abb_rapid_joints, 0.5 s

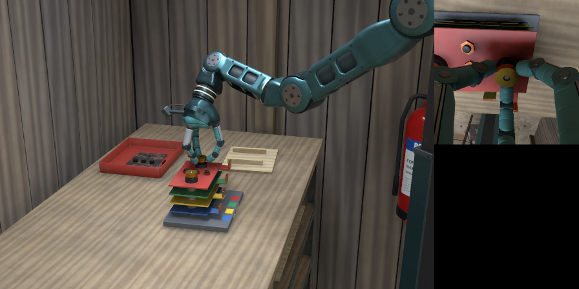R joints 70 46 57 41 -100 98, 328 -476 984, 0 0 -100, -94 -35 0, 29, tips 0 -24 152, 19 11 151, -19 11 152. Torso joints 771. Base. Camera 1003 844 1555, -45 -82 -34, -88 48 0
MoveAbsJ [70.2,45.7,56.8,41.0,-99.8,97.5], vmax, fine, tool0;
g_MoveTo 28.5;
Set_thumb [0.0,-23.6,151.6];
Set_index [19.0,11.0,151.4];
Set_middle [-19.2,11.1,151.9];
Set_torso [770.9];
Set_base [0.0,0.0,0.0];

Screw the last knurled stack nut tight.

MoveAbsJ [67.2,35.1,77.6,23.8,-80.4,144.8], vmax, fine, tool0;
g_MoveTo 8.7;
Set_thumb [0.0,-12.9,147.2];
Set_index [4.7,3.2,144.7];
Set_middle [-4.8,2.5,144.6];
Set_base [-0.3,0.0,0.0];
